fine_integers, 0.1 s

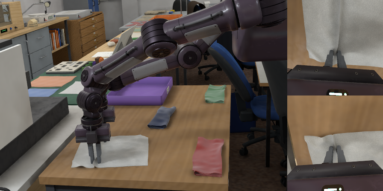R 622 -85 13, 0 0 -100, -100 -9 0, 11. L 607 94 13, 0 0 -100, -100 -9 0, 11. Base. Camera 275 1360 618, 12 -95 -29, -99 -10 -7
62158,-8454,1341,-23191,21177,-53,1142,60724,9394,1340,-23145,21194,-39,1124,0,0,0

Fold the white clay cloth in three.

61840,-8537,1114,-23203,21181,-45,842,60392,9429,1206,-23186,21189,6,824,-6,-16,-1
